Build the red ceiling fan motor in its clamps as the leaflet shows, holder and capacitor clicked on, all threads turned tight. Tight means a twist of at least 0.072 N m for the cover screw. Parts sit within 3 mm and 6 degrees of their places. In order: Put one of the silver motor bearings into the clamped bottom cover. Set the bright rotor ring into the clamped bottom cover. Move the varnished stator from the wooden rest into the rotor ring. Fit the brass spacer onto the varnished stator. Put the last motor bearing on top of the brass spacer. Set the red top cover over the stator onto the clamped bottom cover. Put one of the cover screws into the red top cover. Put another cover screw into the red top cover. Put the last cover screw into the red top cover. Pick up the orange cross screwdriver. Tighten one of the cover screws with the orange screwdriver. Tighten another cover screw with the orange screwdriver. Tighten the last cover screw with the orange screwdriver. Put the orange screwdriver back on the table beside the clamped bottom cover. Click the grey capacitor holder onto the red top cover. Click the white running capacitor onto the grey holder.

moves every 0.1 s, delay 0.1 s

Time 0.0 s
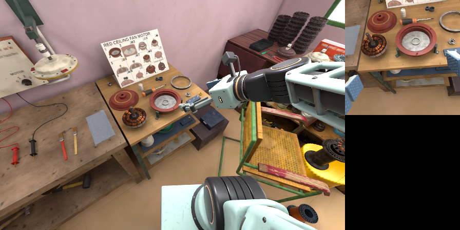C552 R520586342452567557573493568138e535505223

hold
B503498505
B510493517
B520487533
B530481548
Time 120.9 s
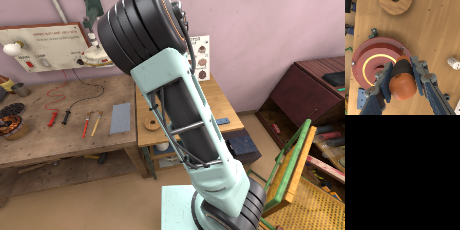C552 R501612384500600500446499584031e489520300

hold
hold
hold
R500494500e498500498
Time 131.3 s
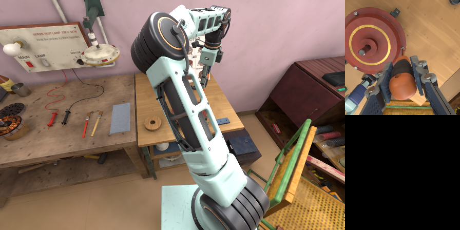C552 R539611392500600500550500586031e493533318

hold
hold
R499497500
R500494500500497500500
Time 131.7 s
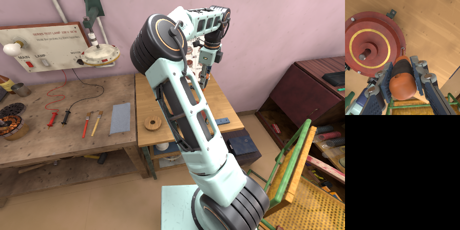C552 R539611392500600500554500584031e492533319

R500494500500476500500e504493497
R500497499500453501500e509488495
R500499498500443501500
R501500498500441501500
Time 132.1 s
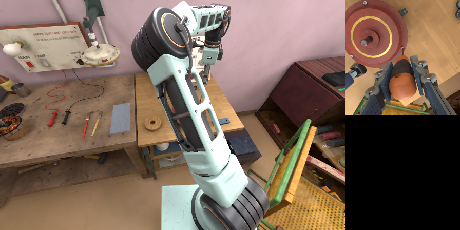C552 R539610392500600500511500599031e494531317

R501500499500440500500e515486493
R501500500500441500500
R501500500500441501500
R502499499500441501500e516488495
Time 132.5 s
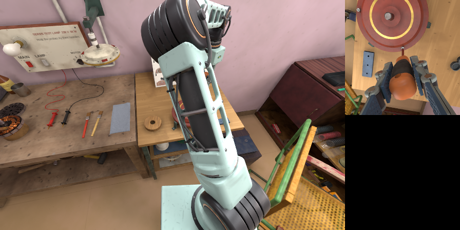C552 R539610392500600500430500572031e501524314

R502499500501441501500
R500500500500440500500
R501500500500441500500e515493497
R501500501500441501500
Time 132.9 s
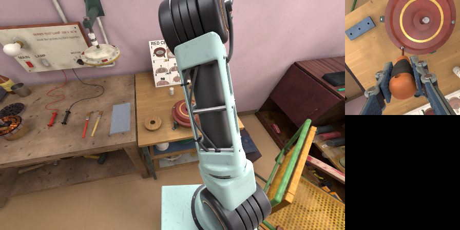C552 R540610392500600500400500491031e508519312

R501499501500441501500
R501499501500441500500e513495498
R501500501500441500500
R500500501500441501500
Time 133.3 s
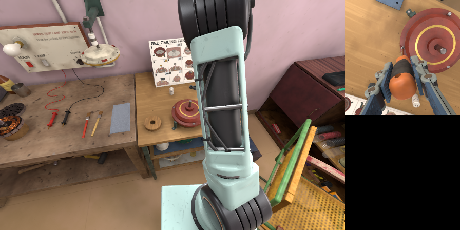C552 R540610392500600500443500418031e514517311

R500500501500440501500
R500500501501441501500e511497499
R499500501500441501500
R498500501500441500500
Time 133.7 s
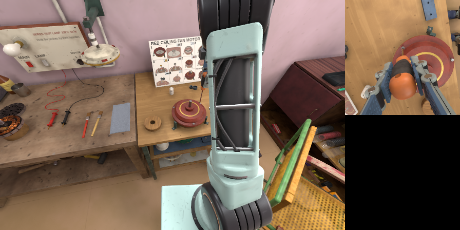C552 R540610393500600500528500404031e520515311

R499499501500441500500
R499500500500444501500
R499504500500465501500
R500507500500492500500
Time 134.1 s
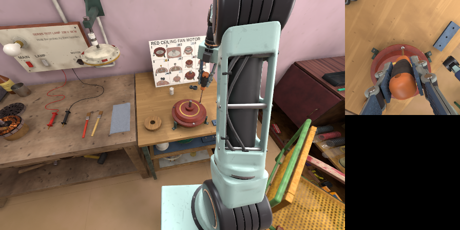C552 R540610393500600500590500456031e526514310

R500506500500523500500e492502502
R501503499500547500500e487502502
R500503499500558500500
R500503499500560499500
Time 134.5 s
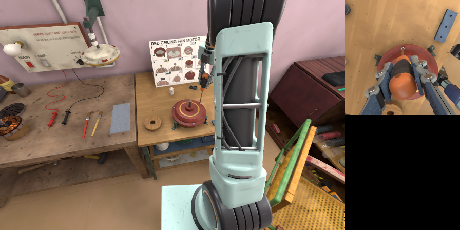C552 R540611393499600500564500423031e524515311

R500503500500560499500
R500503500500561500500e485505503
R500503500500560500500
R499503499500560499500
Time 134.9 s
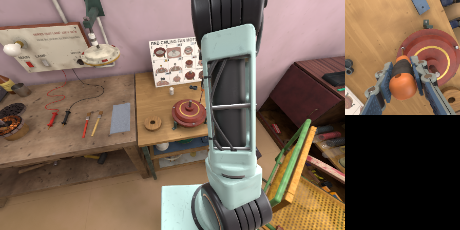C552 R540611392499600500481500402031e518516311

R499503499500560499500
R499503499500560500500e483506503
R499503500500560500500
R498503500500560499500
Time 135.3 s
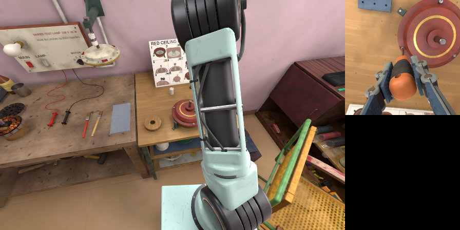C552 R540611392499600500412499452031e512518312

R498503500500561499500e481509503
R498503500500560500500
R498502500500560500500
R498502501500560500500e481513505
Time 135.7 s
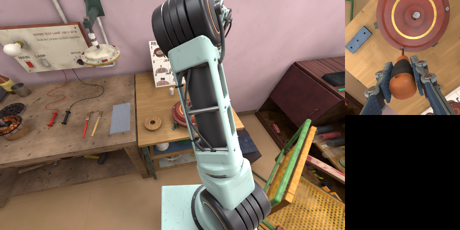C552 R540612392500600500407500538031e505521313

R498502501500561500500
R498502501500561499500
R498502501500560499500
R499502502500560500500e483518508
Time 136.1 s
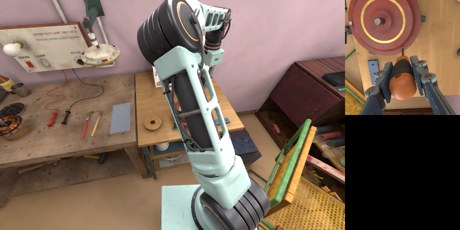C552 R539612392500600500471500596031e498526315

R499502502500560500500
R499501502500557499500
R499498501500536499500
R499494501500509500500
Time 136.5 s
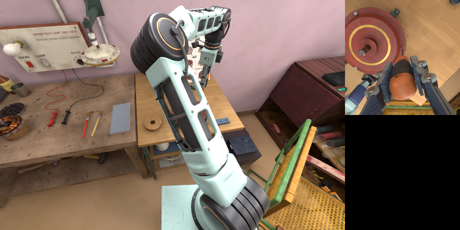C552 R539612392500600500550500586031e492533318

R500494500500478500500e504494497
R500497499500454500500e508488494
R500500498500443501500
R501500498500441501500
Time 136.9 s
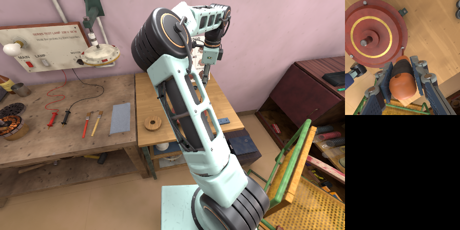C552 R539610392500600500511500599031e494531317

R501499499501441501500e514486493
R501499499501441500500
R501500499500441500500
R502500500500441500500
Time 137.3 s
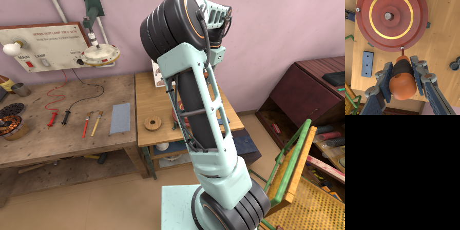C552 R539610392500600501430500571031e500524314

R502500500500441500500e516490497
R501499500500440501500
R500499500500441501500
R501499501500441500500e514494498
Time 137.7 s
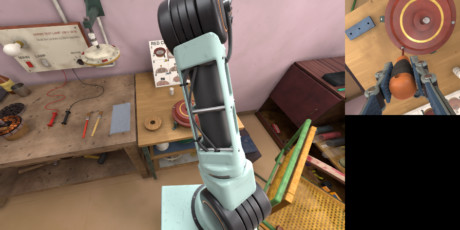C552 R540610392499600500400500491031e508520312

R501500501500442500500
R500500501500441500500
R501500502500440501500
R500499501500441501500e512497499
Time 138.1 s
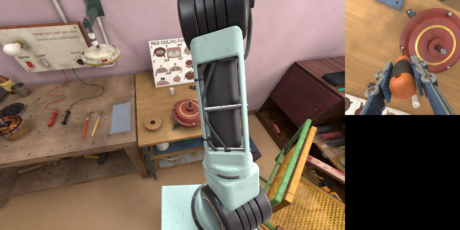C552 R540610392500600500444500417031e514517311

R500500501500442501500
R499500501500442501500
R500500501500441501500
R499500501501442501500e510497498
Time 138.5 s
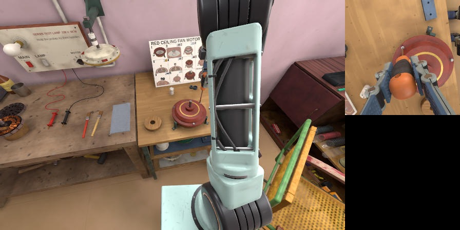C552 R540610393500600499528499404031e520515311

R498500501501441501500
R499499500500445500500
R500499500500465500500
R500500500500487500500
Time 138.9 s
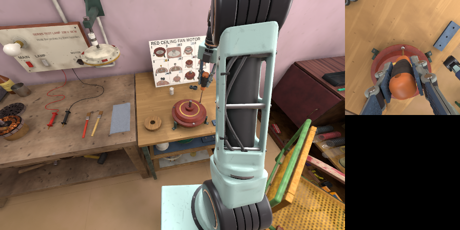C552 R540610393500600500589500455031e525514310

R499500500500498500500
hold
R500500500
R500500499500500500500
R500502499
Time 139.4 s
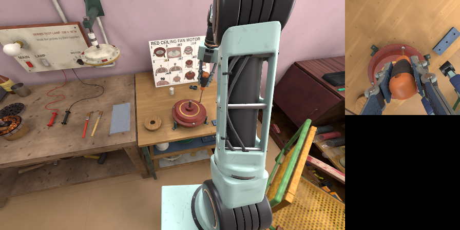C552 R540610393500600500591500459031e526514310

R500506500
R501507500500513500500
R501504500500537500500
R501503500500553500500e487503503
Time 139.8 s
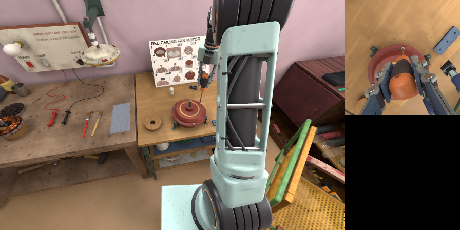C552 R540611393500600500590500457031e525514310

R500503500500558499500
R500503499500560499500
R500503499500559499500
R500503499500560500500e485505502
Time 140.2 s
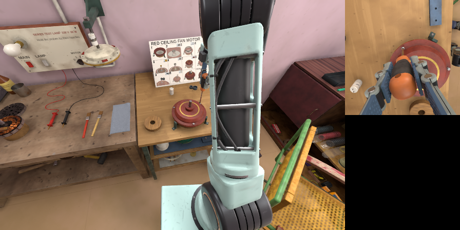C552 R540611393500600500525500403031e520515311

R499503499499560499500
R499503499499560499500
R499503499500559499500
R499503499500560500500e482506503
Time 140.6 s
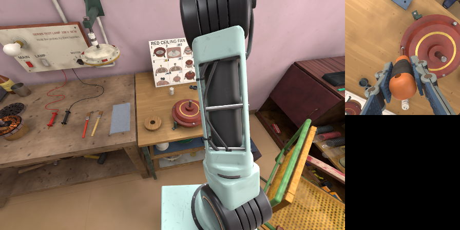C552 R541611392500600500441500419031e515517312

R498503500500560500500
R498503500499559499500
R498503500500560499500
R498503500500559500500e481511504
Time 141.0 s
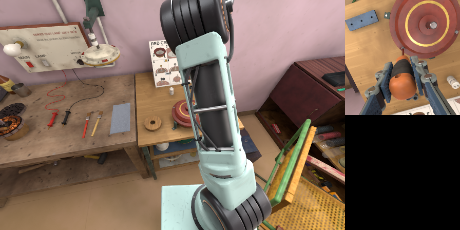C552 R540612392500600500401500484031e508520313

R498503500500560500500
R497502501500561499500
R497502501500561499500e481515506
R498502502500559500500
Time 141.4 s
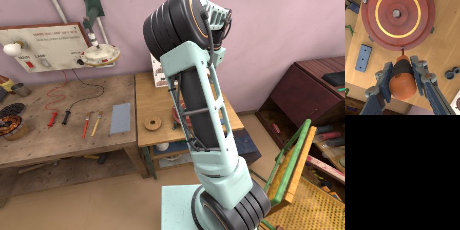C552 R540612392500600500433500574031e500524315

R499502502500560500500
R499502502500560499500e484517507
R499502502500560499500
R499500502500546499500
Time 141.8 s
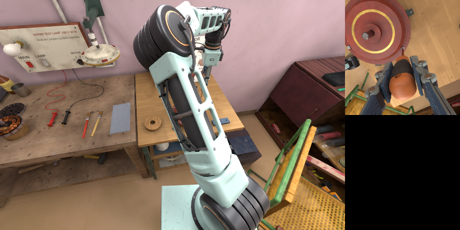C552 R539612392500600500515500599031e494531318

R499495501500523499500
R499493500501493500500e499498497
R500496499501464500500e505490495
R501499498500447500500e511485494
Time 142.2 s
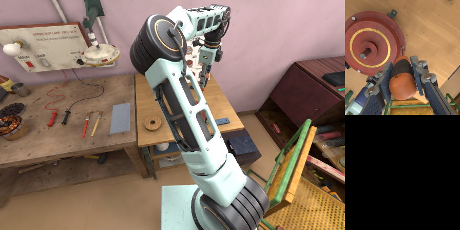C552 R539610392500600500548500588031e492533318

R500500499500442501500
R500500499500441501500
R501499499500441500500e515486494
R501499499500441500500
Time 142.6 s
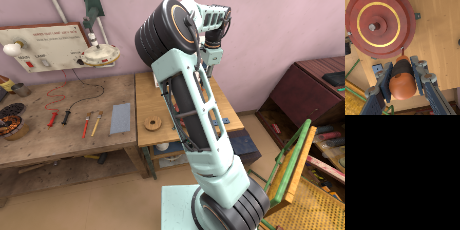C552 R539610392500600500467500595031e498527315

R501500499500441501500
R502500499500441501500e516490496
R502500500500442500500
R500500500500441500500
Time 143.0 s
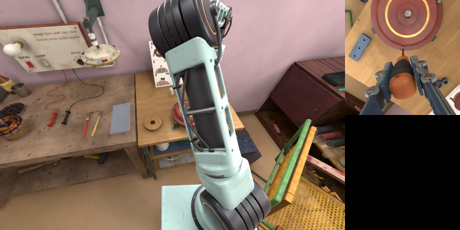C552 R540610392500600500406499535031e504521313

R501499501500440500500
R502499501500441501500e515494498
R501500501500441501500
R500500501500441501500
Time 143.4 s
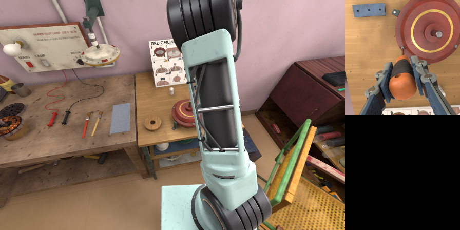C552 R540610392500600500414500449031e511518312

R500499501500441500500
R500499501500441500500e512497499
R500500501500441501500
R500500502500441501500
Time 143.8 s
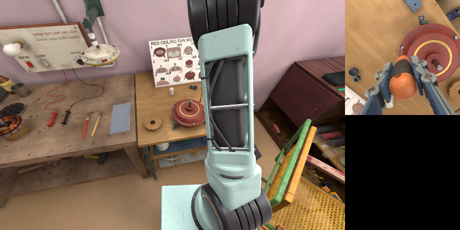C552 R540610392500600500484500401031e518516311

R500500501501441501500e511497499
R498500501501441501500
R498500500500441500500
R500502500500455500500
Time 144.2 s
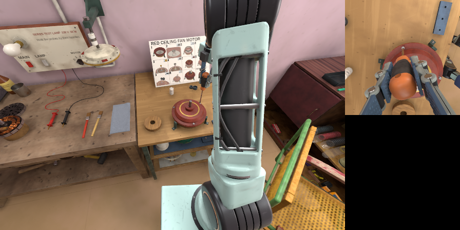C552 R540610393500600500567500426031e523515310

R500506500500477501500
R500507500500507500500
R500504500500535500500
R501503500500551500500e487503502
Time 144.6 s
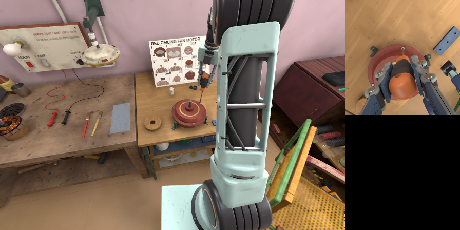C552 R540611393500600500588500453031e525515311

R500503499500556500500
R499503499500557499500
R499503499500558499500
R500503500499557500500
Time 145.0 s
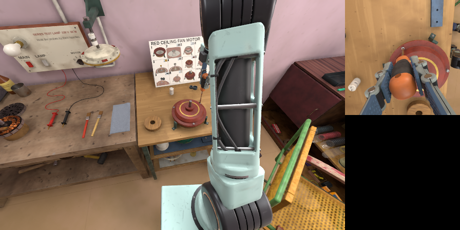C552 R540611393500600500529500404031e520515311

R500503500499557500500e484506504
R499503499500557500500
R498503499500558499500
R498503499500558499500
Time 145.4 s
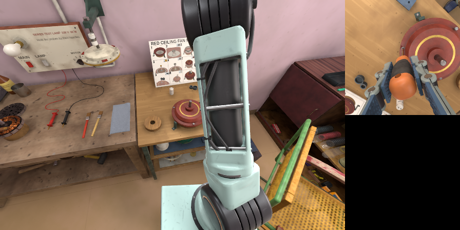C552 R541612392499600500449500414031e515517312

R499503500500557500500e483508503
R499503500500557500500
R498503500500558500500
R498503500500558499500
